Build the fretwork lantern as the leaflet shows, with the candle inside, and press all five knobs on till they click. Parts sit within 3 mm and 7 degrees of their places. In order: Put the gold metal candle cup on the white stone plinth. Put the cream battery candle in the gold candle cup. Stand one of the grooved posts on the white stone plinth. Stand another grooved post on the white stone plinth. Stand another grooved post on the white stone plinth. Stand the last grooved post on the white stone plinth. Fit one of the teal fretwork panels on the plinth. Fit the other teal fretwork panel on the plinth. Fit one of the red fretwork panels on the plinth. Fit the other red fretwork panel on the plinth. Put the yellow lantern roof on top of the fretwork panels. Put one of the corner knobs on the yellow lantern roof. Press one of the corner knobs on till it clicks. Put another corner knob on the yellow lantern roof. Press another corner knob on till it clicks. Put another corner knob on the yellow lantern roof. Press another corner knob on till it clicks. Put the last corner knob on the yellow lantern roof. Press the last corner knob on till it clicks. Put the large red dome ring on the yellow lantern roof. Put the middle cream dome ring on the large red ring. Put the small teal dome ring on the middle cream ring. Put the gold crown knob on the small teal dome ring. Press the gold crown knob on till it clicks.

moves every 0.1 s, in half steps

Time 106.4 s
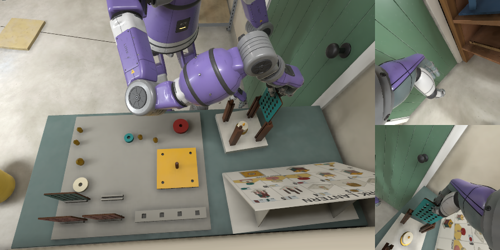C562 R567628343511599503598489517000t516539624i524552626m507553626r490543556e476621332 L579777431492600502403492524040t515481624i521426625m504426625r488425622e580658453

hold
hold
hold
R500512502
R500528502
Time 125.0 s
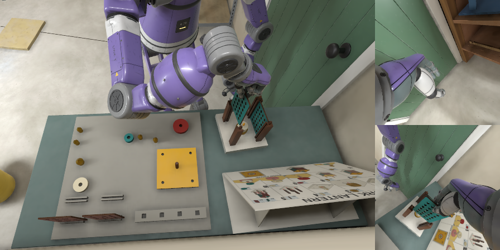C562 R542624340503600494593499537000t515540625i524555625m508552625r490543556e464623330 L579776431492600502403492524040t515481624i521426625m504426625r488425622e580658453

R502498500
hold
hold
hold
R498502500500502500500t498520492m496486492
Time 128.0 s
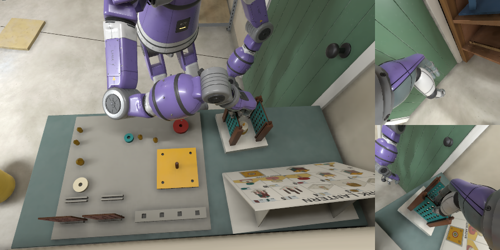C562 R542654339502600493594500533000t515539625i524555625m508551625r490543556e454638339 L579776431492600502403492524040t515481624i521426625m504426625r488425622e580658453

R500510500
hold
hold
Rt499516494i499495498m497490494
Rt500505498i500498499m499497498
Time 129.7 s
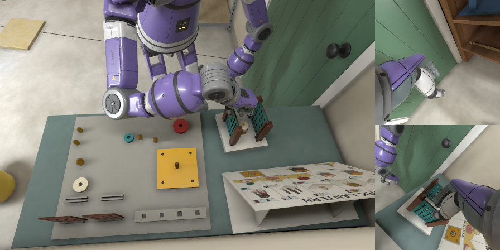C562 R542649339502600493595500532017t515530624i523562625m506563625r490540565e455637337 L579776431492600502403492524040t515481624i521426625m504426625r488425622e580658453

R462460471506520497500
R445478456507528495500
R435492449509534492500
R432500446509536492500
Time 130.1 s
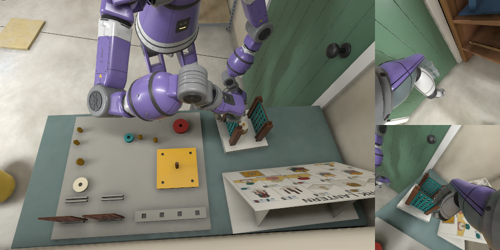C562 R530645330506600498599494511018t515530624i523562625m506563625r490540566e444635338 L579777431492600502403492524040t515481624i521426625m504426625r488425622e580658453

R431502446509536494500
R431502446509536494500
R431504448509536492500
R431504446509536492500
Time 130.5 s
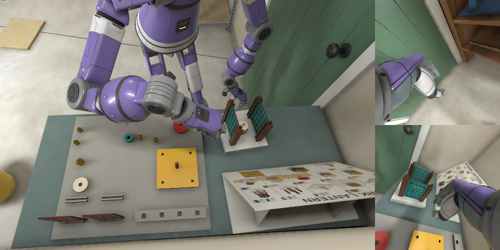C562 R516645319512599502598489485018t515530624i523562625m506563625r490540566e428635343 L579777431492600502403492524040t515481624i521426625m504426625r488425622e580658453

R431504446509536494500
R430504444509536494500
R432504446509536492500e449494532
R433504448509536492500e455496531
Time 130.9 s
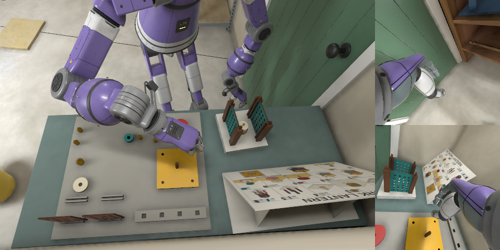C562 R502645308518598505590485459018t515530624i523562625m506563625r490540566e416633349 L579776431492600502403492524040t515481624i521426625m504426625r488425622e580658453

R431504446509538492500
R431504448509536494500
R431504448509536494500
R431506446509536492500
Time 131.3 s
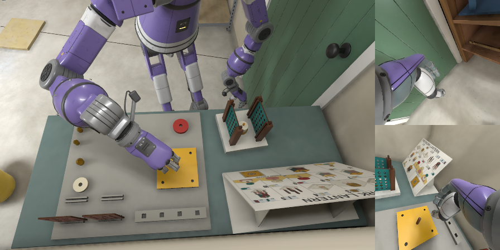C562 R488646297525597506575485436018t515530624i523562625m506563625r490540566e407631355 L579776431492600502403492524040t515481624i521426625m504426625r488425622e580658453

R431506448509536492500
R433504448509536494500
R431504446509536494500
R433504448509536494500
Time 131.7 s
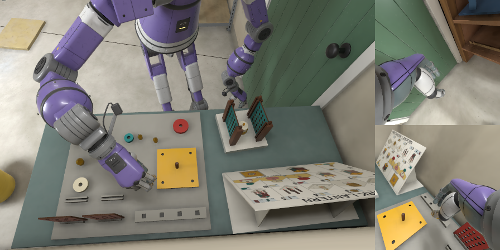C562 R474647286532595506556486418018t515530624i523562625m506563625r490540566e402630358 L579777431492600502403492524040t515481624i521426625m504426625r488425622e580658453

R431504448509536492500
R431504446507538493500
R431506446509538494500
R431506448509536494500
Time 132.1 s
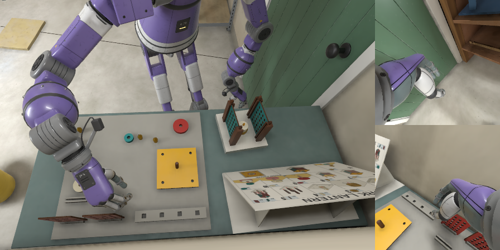C562 R459648275538593503531490405018t515530624i523562625m506563625r490540566e401629360 L579776431492600502403492524040t515481624i521426625m504426625r488425622e580658453

R433504450507536495500
R438504453507534495500
R443504456507530495500
R454504464504518497500
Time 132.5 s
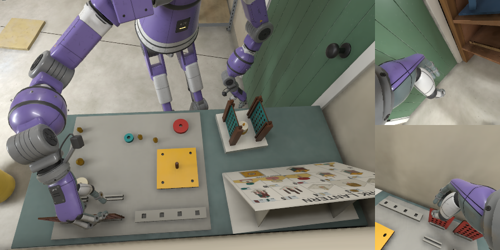C562 R447649265542591499509494401018t515530624i523562625m506563625r490540566e401627359 L579776431492600502403492524040t515481624i521426625m504426625r488425622e580658453

R464504472502508500500
R480502483
R493500495
hold
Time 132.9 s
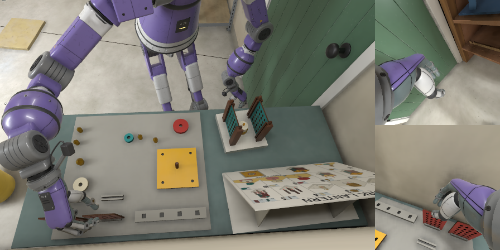C562 R443649262542591498507495400018t515530624i523562625m506563625r490540566e401627357 L579777431492600502403492524040t515481624i521426625m504426625r488425622e580658453

hold
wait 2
R502500500
hold
hold
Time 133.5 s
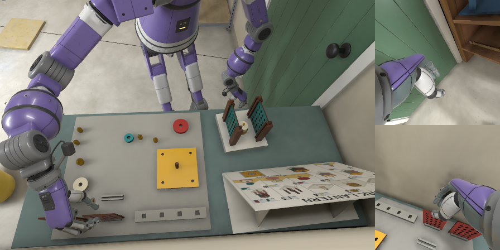C562 R443649262542591498507495400018t515530624i523562625m506563625r490540566e401627357 L579777431492600502403492524040t515481624i521426625m504426625r488425622e580658453

hold
R500514498t500501500m500499500
R498530498t501506499i500498499m500497499r500500499
R498540500t500501500i500499500m500499500r500499500
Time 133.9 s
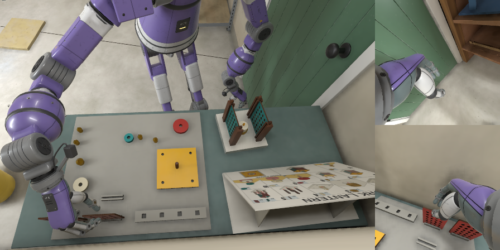C562 R443653262542591498507495400013t515533624i523561625m506561625r490540566e402628357 L579777431492600502403492524040t515481624i521426625m504426625r488425622e580658453

R498538500500502498500t501504499i500498500m500498499r500500499
R498534500t500498501i500501501m500501501r500500501
R500524500
R500514500
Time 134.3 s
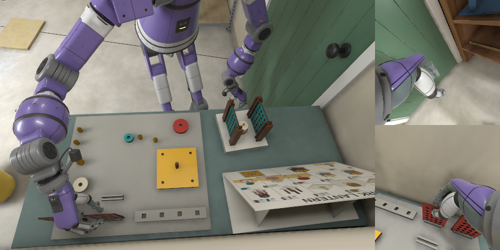C562 R443659262543590498506495400015t515532624i523562626m506562625r490540566e403631359 L579776431492600502403492524040t515481624i521426625m504426625r488425622e580658453

hold
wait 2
Rt500506500i500494500m500494500
hold
Rt500506500i500494500m500494500
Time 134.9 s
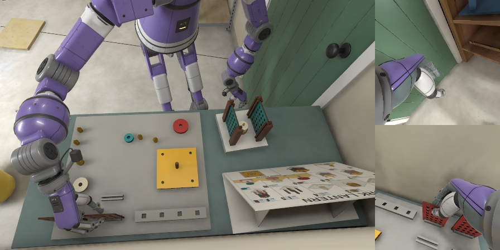C562 R443659262543590498506495400007t515536625i524558626m506557626r490540566e403631359 L579777431492600502403492524040t515481624i521426625m504426625r488425622e580658453

Rt500505500i500494500m500494500
Rt500505500i500494500m500494500
Rt500504499i500497499m500498499
R500500500t501512495i499495497m499496496r500500498
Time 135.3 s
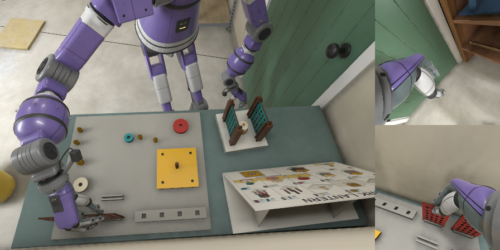C562 R443659262543590498506494400001t515538625i524553627m507553626r490540566e403631359 L579776431492600502403492524040t515481624i521426625m504426625r488425622e580658453

Rt502520492i498492496m499493495r500500497
R500498500t502521491i497491495m499491495r500500497
R500496500t502520492i497489496m499490496r500500497
R500490500i497489496r500500497
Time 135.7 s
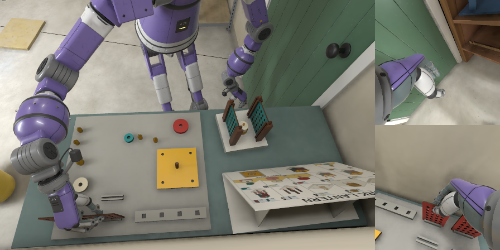C562 R443659262543590498506495400000t515540624i523554626m506554625r490540563e403631359 L579777431492600502403492524040t515481624i521426625m504426625r488425622e580658453

R500484500m499490495r500500497
R500484500r500500497
hold
Rr500501497
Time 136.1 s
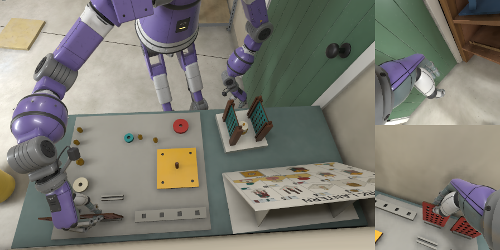C562 R443657262543590498506495400000t515540624i523553626m505553625r490540559e402630359 L579776431492600502403492524040t515481624i521426625m504426625r488425622e580658453

hold
hold
R500488500i498489495r500501499
R502474502
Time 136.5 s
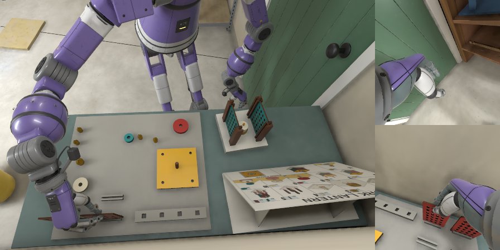C562 R443656262543590498506495400000t515540624i523553626m505553625r490541557e402630358 L579777431492600502403492524040t515481624i521426625m504426625r488425622e580658453

R512460510
R525454522500498500500r500501499
R546452538
R564452555500498500500
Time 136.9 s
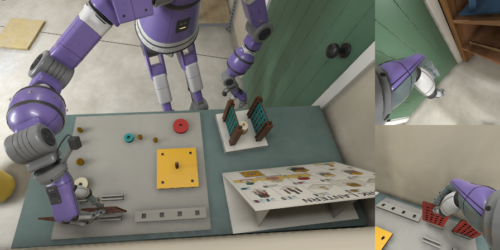C562 R448647267543590498507494400000t515540624i523553626m505553625r490543556e400627359 L579776431492600502403492524040t515481624i521426625m504426625r488425622e580658453

R573456563500498500500
R578458566500496500500e500504502
R578462566
R578464566502496500500
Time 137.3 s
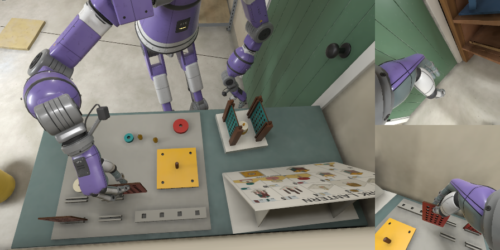C562 R464638280542590498508494401000t515540624i523553626m505553625r490543556e400628360 L578777431492600502403492524040t515481624i521426625m504426625r488425622e580658453

R580462568
R578464566502496500500
R580464568
R580466566500496500500
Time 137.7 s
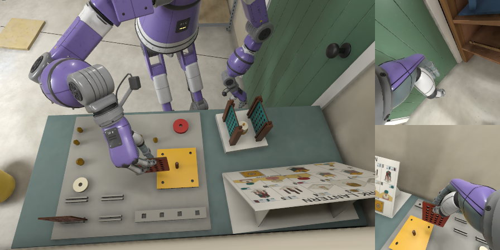C562 R481630294542591499510494401000t515540624i523553626m505553625r490543556e403627355 L579776431492600502403492524040t515481624i521426625m504426625r488425622e580658453

R580466568
R580466568500496500500
R580466568
R582466566502496498500
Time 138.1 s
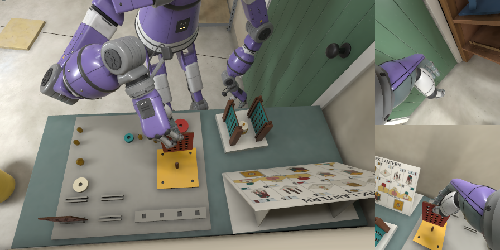C562 R497623308542591499512494401000t515540624i523553626m505553625r490543556e415627345 L579776431492600502403492524040t515481624i521426625m504426625r488425622e580658453

R582468568e582482441
R580470568500496500500e572454441
R581470570e576438440
R580472568502496500500e583434447
